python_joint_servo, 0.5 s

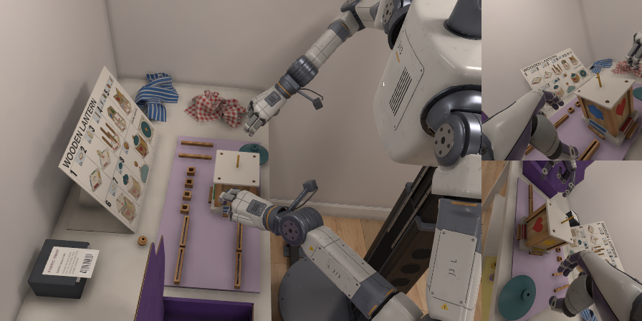R joints 5 67 -46 130 16 -42 15, 396 -230 151, 29 -18 -94, 64 77 6, 47, tips 15 16 124, 23 78 126, 6 79 125, -10 40 66, -21 39 60. L joints 2 48 -40 122 19 -31 42, 429 104 161, 17 -42 -89, -88 35 -33, 82, tips 15 2 124, 24 -95 125, 7 -95 125, -10 -40 66, -21 -39 60. Torso joints 856. Base. Camera 477 733 997, -3 -69 -72, -100 -4 8
right.servo_j([0.083, 1.173, -0.797, 2.276, 0.277, -0.726, 0.268])
right.gripper.move(0.047)
right.move_thumb(0.015, 0.016, 0.124)
right.move_index(0.023, 0.078, 0.126)
right.move_middle(0.006, 0.079, 0.125)
right.move_ring(-0.010, 0.040, 0.066)
right.move_little(-0.021, 0.039, 0.060)
left.servo_j([0.040, 0.840, -0.705, 2.130, 0.323, -0.537, 0.730])
left.gripper.move(0.082)
left.move_thumb(0.015, 0.002, 0.124)
left.move_index(0.024, -0.095, 0.125)
left.move_middle(0.007, -0.095, 0.125)
left.move_ring(-0.010, -0.040, 0.066)
left.move_little(-0.021, -0.039, 0.060)
torso.move(0.856)
base.move(0.000, 0.000, 0.000)

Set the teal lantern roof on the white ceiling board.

right.servo_j([-0.021, 1.090, -0.821, 2.065, 0.124, -0.537, 0.281])
right.gripper.move(0.049)
right.move_thumb(0.015, 0.015, 0.124)
right.move_index(0.024, 0.079, 0.126)
right.move_middle(0.006, 0.078, 0.125)
right.move_ring(-0.011, 0.040, 0.066)
right.move_little(-0.021, 0.039, 0.059)
left.servo_j([0.040, 0.839, -0.706, 2.129, 0.322, -0.538, 0.730])
left.move_ring(-0.010, -0.040, 0.065)
left.move_little(-0.021, -0.039, 0.059)
